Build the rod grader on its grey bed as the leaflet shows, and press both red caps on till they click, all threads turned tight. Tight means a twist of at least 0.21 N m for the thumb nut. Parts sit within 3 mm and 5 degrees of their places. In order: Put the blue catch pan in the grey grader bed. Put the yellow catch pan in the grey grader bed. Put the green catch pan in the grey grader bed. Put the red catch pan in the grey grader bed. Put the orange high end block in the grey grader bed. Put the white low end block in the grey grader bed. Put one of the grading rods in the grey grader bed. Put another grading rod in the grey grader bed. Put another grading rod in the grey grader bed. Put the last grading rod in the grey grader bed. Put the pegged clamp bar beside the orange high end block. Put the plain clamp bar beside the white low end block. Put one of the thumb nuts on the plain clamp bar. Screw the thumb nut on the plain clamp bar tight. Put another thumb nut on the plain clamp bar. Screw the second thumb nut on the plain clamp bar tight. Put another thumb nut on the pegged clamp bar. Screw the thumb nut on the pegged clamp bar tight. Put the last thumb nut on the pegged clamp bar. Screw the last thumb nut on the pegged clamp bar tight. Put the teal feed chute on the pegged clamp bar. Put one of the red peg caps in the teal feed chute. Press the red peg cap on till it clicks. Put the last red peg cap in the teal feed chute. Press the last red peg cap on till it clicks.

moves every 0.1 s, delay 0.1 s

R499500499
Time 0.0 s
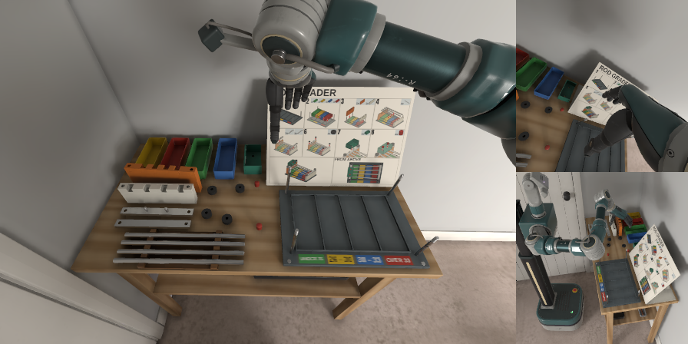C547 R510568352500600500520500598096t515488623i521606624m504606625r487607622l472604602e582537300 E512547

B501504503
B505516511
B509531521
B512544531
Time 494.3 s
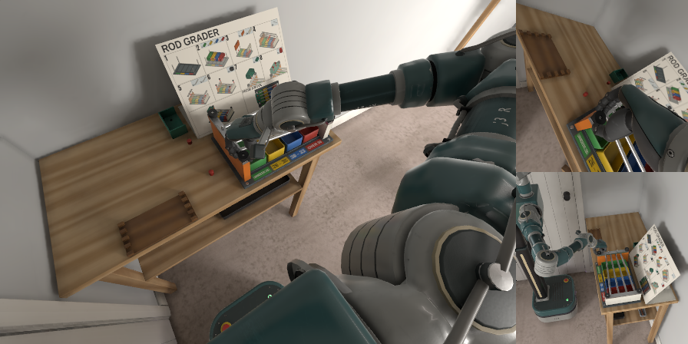C559 R489628344501600501409500542023t516527625i524565625m506566625r490540565l479539559e589553324 E468559

R499499499500500501500t502531487m499486494r500500497l501500497
Rt502532487i498486495m499485494r500500497
Rr500500497l501500497
R499499499500510500500r500500497
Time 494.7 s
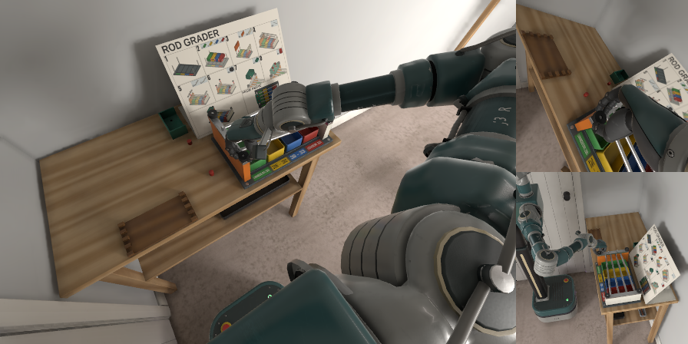C559 R489628344500600501409500542020t516529624i524563625m506564625r490540561l479539556e589552324 E468559

R499499499500525499500t501531487m500486494r500500497l500500498
R499499500500535500500l500500498
R499499500500542500500
R499499500501548500500r499501498l500501498
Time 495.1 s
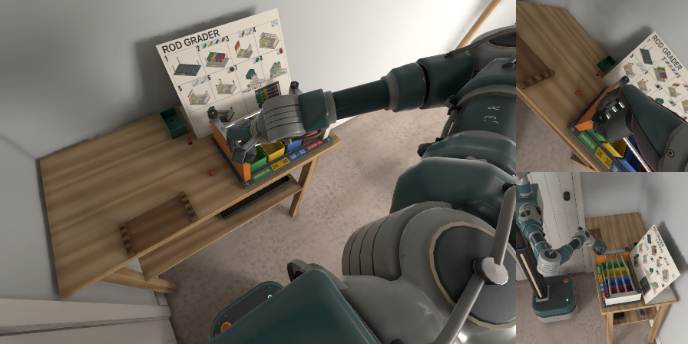C559 R489628344500600500439500579020t515529624i524563625m506565625r491540558l479539553e584554328 E468559

R498500500501550500500
R499499501501551500500e450504528
R499499501500551500500
R499499501500548499500t503526491i498490497m499488495r500501499l500501500
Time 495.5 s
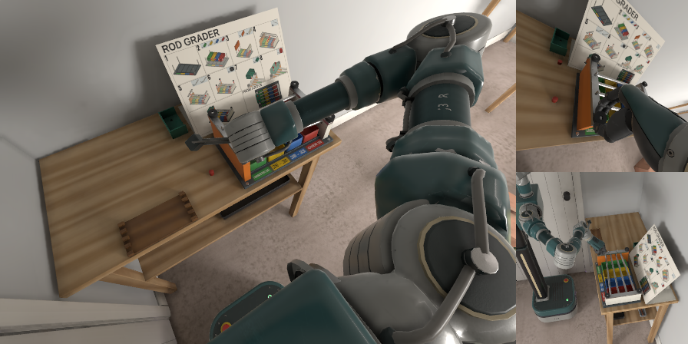C559 R489627344499600501509499600020t513529624i524562624m506565625r490541557l479540552e564556340 E468559

R500499500500527499500t502510497i499496499m500495498
R500499500500502499500t501500500i500501500m500501500r500499500l500499500
R501499499500475499500t502499500i500502500r500499501l500499500
R500500498500455500500t501499500i500503500m500502500
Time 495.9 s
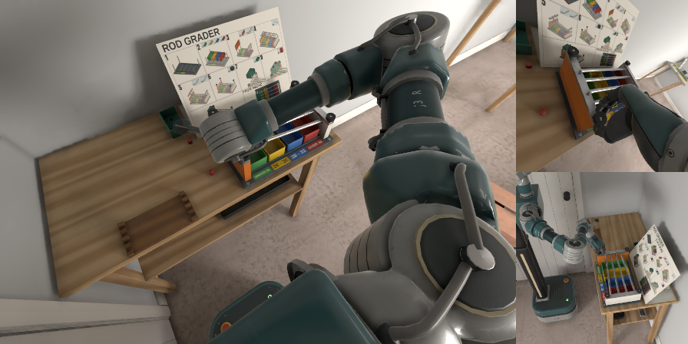C559 R489627344499600501525499597023t513526624i524563625m506565625r490540557l478540552e559557341 E468559

R501500497500446500500t500500499i500503500m500503500
R501499497500444499500t499496499i500505500m500505500r500500501l501500501
R501499498500448500500i500505500m500505500r500500503l501500503
R500499498500453501500t500497500i500504500m500503500r500499504
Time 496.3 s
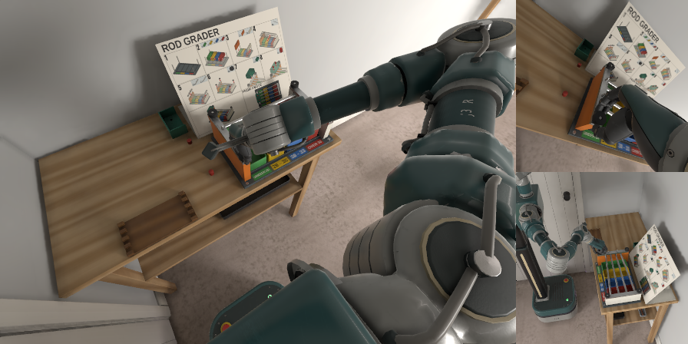C559 R489627344501600501443500582032t514523624i524568625m506570625r490540558l479540553e583555329 E468559

R500499498500459501500t501505501i500497501m500495501r500500508l500499507
R500499499500467501500t501511501i500491501m500489501
R499499499500477501500t501506499i500498500m500498499r500501504l500500503
R499499499500489501500t502518495i499492497m500493496r500501498l501501499
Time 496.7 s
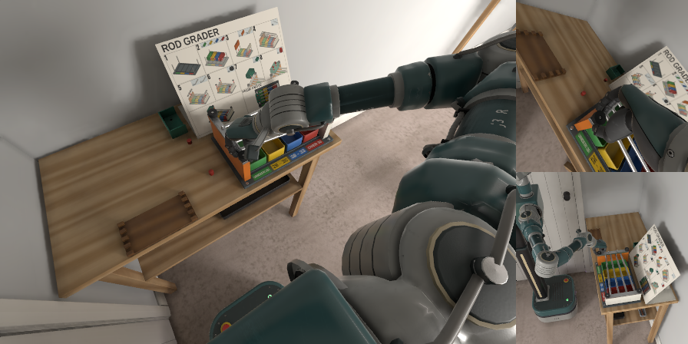C559 R489627344501600501411500545024t515526625i524565626m506565626r490540566l478539559e589554324 E468559

Rt502529489i498488495m499489494r500500497l501501497
Rt503532488i498485495m499486495r500500497
Rr500500497l500500498
R499499499500506500500i498485495r500500497l500500498e497492501
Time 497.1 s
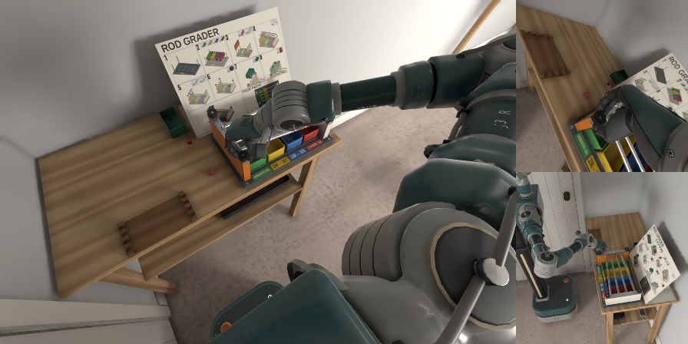C559 R489627344500600501409500542021t515529624i524565625m505564624r490540563l479540557e589554324 E468559

R499499499500521500500l500500498
R499499499500533500500r500500497l501501498
R499500499500541500500
R498500499501547500500t503530488r500501497l500501498
